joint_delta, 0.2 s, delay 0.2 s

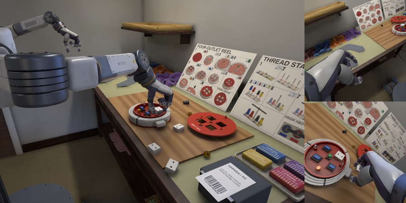R joints 109 74 -113 108 69 -55 44, 560 -382 889, 0 1 -100, 100 -5 0, 19, tips 15 23 124, 15 71 125, 7 43 73, -10 39 64, -22 39 59. L joints 69 96 -49 116 114 -68 16, 422 359 1030, -10 -36 -93, -97 23 2, 27, tips 15 -14 124, 21 -77 125, 6 -34 76, -9 -32 67, -20 -34 61. Torso joints 588. Base. Camera 162 -966 1225, 49 78 -39, 85 -53 0

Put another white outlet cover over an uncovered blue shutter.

R503649525492595515259501t500500500i500499500m499500501r500501502l500499501 L500499500500499499501499t500500500i500500500m500500500r500500501l501500501 B500500500
